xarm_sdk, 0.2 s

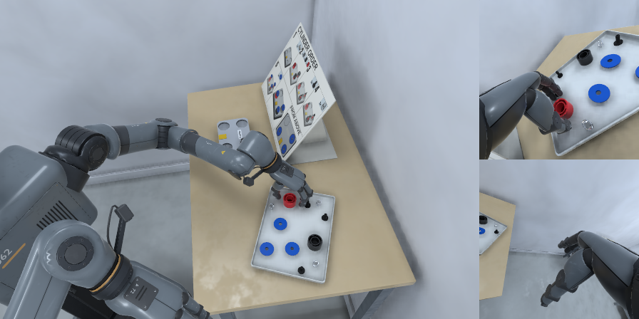R 505 -3 309, 0 0 -100, 100 0 0, 96, tips 17 -13 122, 29 106 123, 6 107 125, -18 107 121. L 547 450 30, 0 -1 -100, -99 -17 0, 55, tips 17 -11 124, 27 -82 125, 6 -83 125, -13 -40 67. Base. Camera 725 -72 915, -34 53 -78, 89 45 -9
right.set_servo_cartesian([505.0, -3.1, 309.0, -180.0, -0.1, 89.9])
right.set_gripper_position(850)
right.move_thumb(16.9, -12.7, 121.9)
right.move_index(29.1, 106.0, 123.5)
right.move_middle(5.6, 107.0, 124.6)
right.move_ring(-18.0, 106.8, 121.1)
left.set_servo_cartesian([547.0, 450.4, 30.1, -179.8, -0.5, -80.2])
left.set_gripper_position(485)
left.move_thumb(16.8, -11.1, 123.5)
left.move_index(26.8, -82.2, 124.7)
left.move_middle(5.6, -82.6, 124.8)
left.move_ring(-13.1, -40.1, 66.7)
base.move(0.0, 0.0, 0.0)

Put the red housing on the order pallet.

right.set_servo_cartesian([505.0, -3.0, 309.1, -180.0, -0.1, 89.9])
left.set_servo_cartesian([546.7, 450.7, 30.1, -179.8, -0.4, -80.2])
left.set_gripper_position(397)
left.move_thumb(16.8, -16.5, 123.5)
left.move_index(26.8, -77.7, 124.7)
left.move_middle(5.6, -78.1, 124.8)
left.move_ring(-13.1, -40.1, 66.8)
base.move(0.2, 0.0, 0.0)
